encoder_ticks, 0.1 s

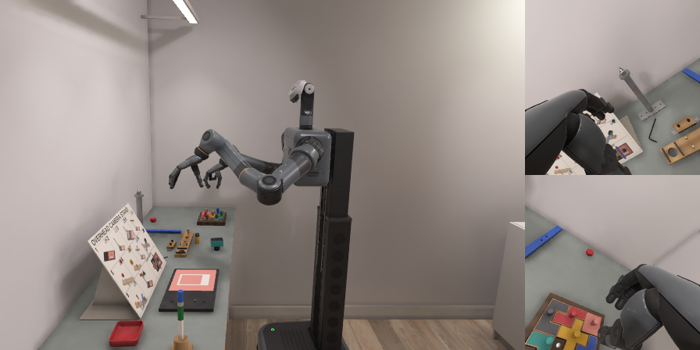R joints -11 45 2 130 25 -80 39, 475 -383 201, 0 1 -100, 96 -29 0, 35, tips 16 21 123, 26 73 124, 6 73 124, -13 40 66. L joints 44 50 -34 120 41 -93 56, 587 152 335, 0 0 -100, -100 0 0, 96, tips 17 13 122, 29 -106 123, 6 -107 125, -18 -107 121. Torso joints 744. Base. Camera 488 1769 716, -13 -97 -20, -99 13 3
1917,2560,2074,3527,2333,1140,2494,35,16,21,123,26,73,124,6,73,124,-13,40,66,2543,2618,1662,3417,2511,985,2687,96,17,13,122,29,-106,123,6,-107,125,-18,-107,121,744,0,0,2048

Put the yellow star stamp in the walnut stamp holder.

done
